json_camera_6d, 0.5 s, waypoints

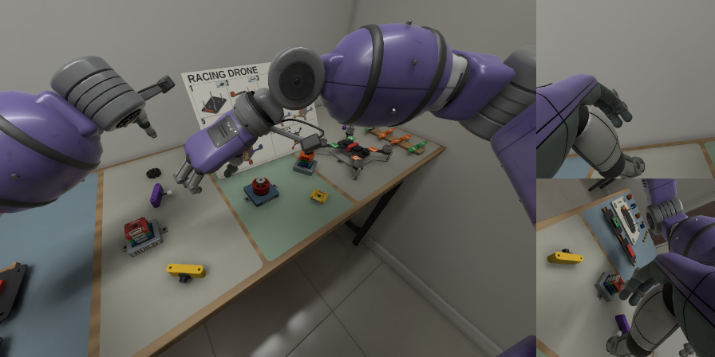R -107 0 344, -33 42 85, -80 35 -49, 50, tips 15 14 124, 24 79 125, 7 79 125, -10 40 66. L -305 -131 436, -12 29 95, 74 66 -12, 49, tips 15 -15 124, 23 -78 125, 6 -79 125, -10 -40 66. Base. Head -18 43. Camera 382, 0 -73 -68
{"right": {"position": [-0.107, 0.000, 0.344], "rotation": [0.504, 0.836, -0.218, -0.798, 0.354, -0.488], "gripper": 0.050, "thumb": [0.015, 0.014, 0.124], "index": [0.024, 0.079, 0.125], "middle": [0.007, 0.079, 0.125], "ring": [-0.010, 0.040, 0.066]}, "left": {"position": [-0.305, -0.131, 0.436], "rotation": [0.665, -0.687, 0.294, 0.738, 0.665, -0.115], "gripper": 0.049, "thumb": [0.015, -0.015, 0.124], "index": [0.023, -0.078, 0.125], "middle": [0.006, -0.079, 0.125], "ring": [-0.010, -0.040, 0.066]}, "base": [0.000, 0.000, 0.000], "head": [-0.314, 0.751]}

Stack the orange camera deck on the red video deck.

{"right": {"position": [0.046, -0.047, 0.368], "rotation": [0.563, 0.776, -0.284, -0.817, 0.471, -0.333], "gripper": 0.050, "thumb": [0.015, 0.014, 0.124], "index": [0.024, 0.078, 0.125], "middle": [0.007, 0.080, 0.125], "ring": [-0.010, 0.040, 0.066]}, "left": {"position": [-0.266, -0.096, 0.547], "rotation": [0.645, -0.525, 0.555, 0.764, 0.462, -0.451], "gripper": 0.050, "thumb": [0.015, -0.014, 0.124], "index": [0.024, -0.078, 0.125], "middle": [0.006, -0.080, 0.125], "ring": [-0.010, -0.040, 0.067]}, "base": [0.000, 0.000, 0.000], "head": [-0.312, 0.750]}
